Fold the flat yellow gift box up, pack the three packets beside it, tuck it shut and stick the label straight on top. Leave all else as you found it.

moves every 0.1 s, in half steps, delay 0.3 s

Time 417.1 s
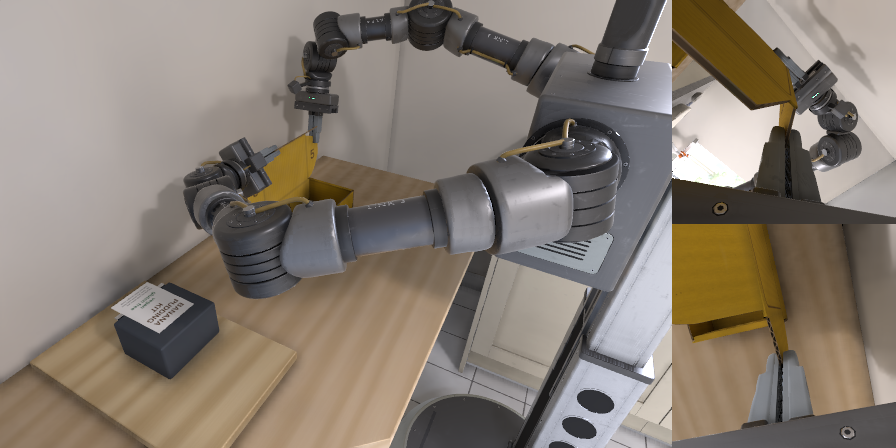C533 R489614520494597478413506549002e557536518 L470600470548499588465408518002e480581355

L500500502501498504512
L500484502477498458500
L497474503459500426512
L493472504451500411500
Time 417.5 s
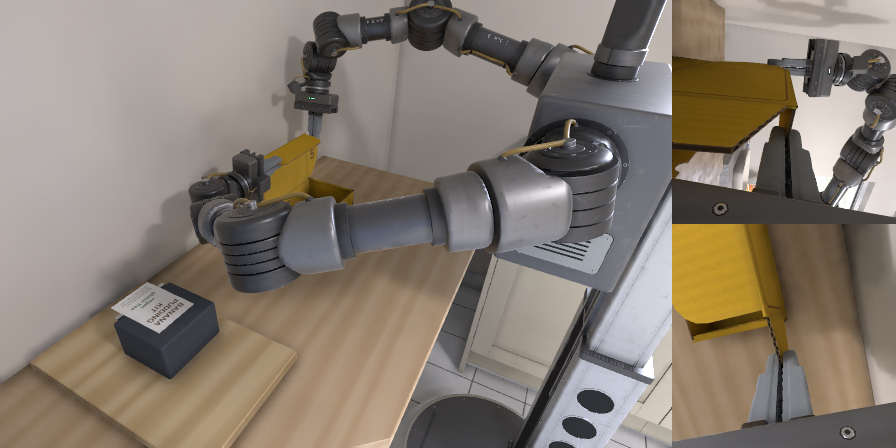C533 R489614520494597478413506549002e557536518 L471604469548500587509400495002e480581356

L488474503454500417504
L482484484469500444500
L474490461483500473504
L470494446486500503500
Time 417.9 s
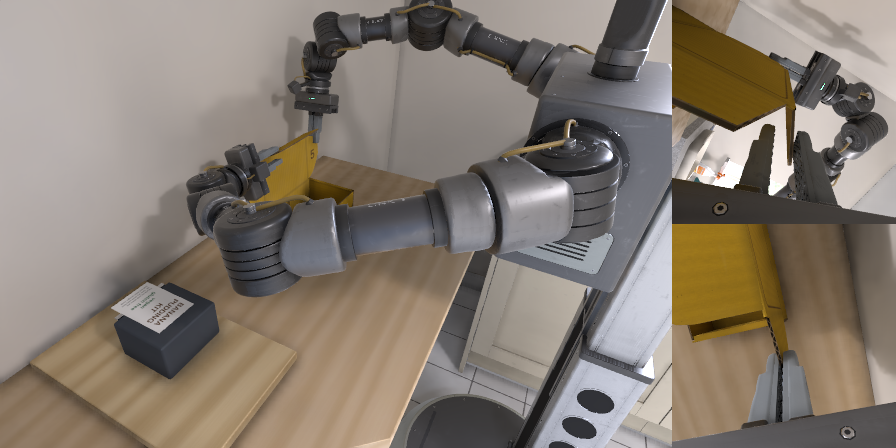C533 R489614520494597478413506549002e557536518 L470599470548500588459412522022e480582355

L473492443485500524500
L482492453485500547500
L491494465485502562500
L497494470482502568500e501386473
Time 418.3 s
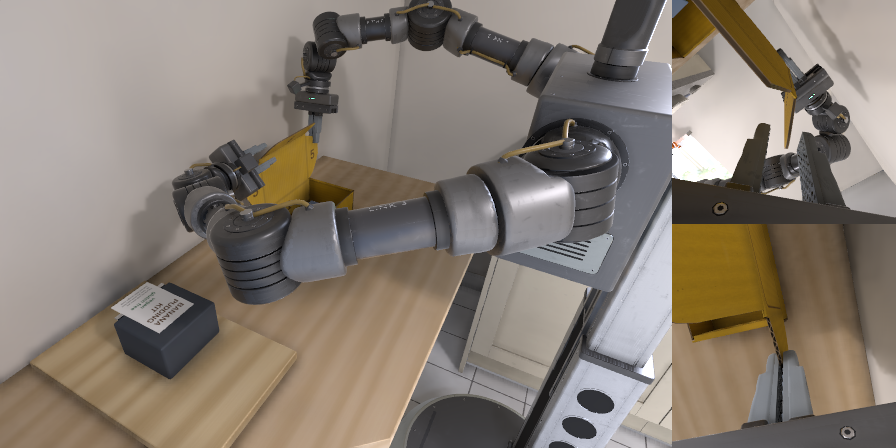C533 R489614520494597478413506549002e557536518 L465597462548505588447422534026e479576348

L495496472482502568500e507388478
L493496473482506566500
L492496475479508565500
L489498480475512566500
